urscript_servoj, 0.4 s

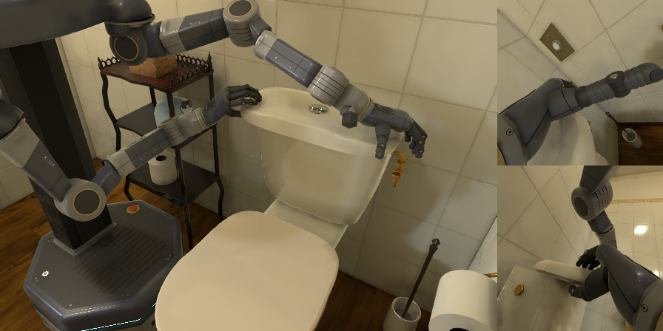R joints -45 31 -41 72 83 47 -65, 380 335 311, 68 69 -23, 29 4 96, 45, tips 15 16 125, 22 74 126, 4 79 126, -12 81 122, -28 79 109. L joints 25 99 -118 45 61 -42 72, 786 320 292, 32 16 -94, -84 -40 -35, 68, tips 122 -1 31, 21 -86 126, 4 -82 126, -12 -81 122, -27 -75 109. Torso joints 290. Camera 863 -426 736, -45 68 -58, 84 55 0
servoj([-0.7841, 0.5389, -0.7181, 1.2533, 1.4553, 0.8178, -1.1305]) # right
rq_move(135) # right
set_thumb([0.015, 0.016, 0.125]) # right
set_index([0.022, 0.074, 0.126]) # right
set_middle([0.004, 0.079, 0.126]) # right
set_ring([-0.012, 0.081, 0.122]) # right
set_little([-0.028, 0.079, 0.109]) # right
servoj([0.4304, 1.7265, -2.0575, 0.7898, 1.0608, -0.7404, 1.2539]) # left
rq_move(73) # left
set_thumb([0.122, -0.001, 0.031]) # left
set_index([0.021, -0.086, 0.126]) # left
set_middle([0.004, -0.082, 0.126]) # left
set_ring([-0.012, -0.081, 0.122]) # left
set_little([-0.027, -0.075, 0.109]) # left
set_torso([0.290])

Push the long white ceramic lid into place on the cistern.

servoj([-0.7049, 0.4457, -0.7223, 1.3714, 1.4267, 0.7603, -1.1565]) # right
rq_move(59) # right
set_thumb([0.015, 0.002, 0.124]) # right
set_index([0.021, 0.091, 0.125]) # right
set_middle([0.004, 0.091, 0.125]) # right
set_ring([-0.012, 0.091, 0.122]) # right
set_little([-0.028, 0.091, 0.108]) # right
servoj([0.1826, 1.7245, -2.1059, 0.6899, 0.9940, -1.0623, 1.5179]) # left
rq_move(74) # left
set_thumb([0.122, 0.000, 0.031]) # left
set_middle([0.004, -0.083, 0.126]) # left
set_little([-0.026, -0.075, 0.109]) # left
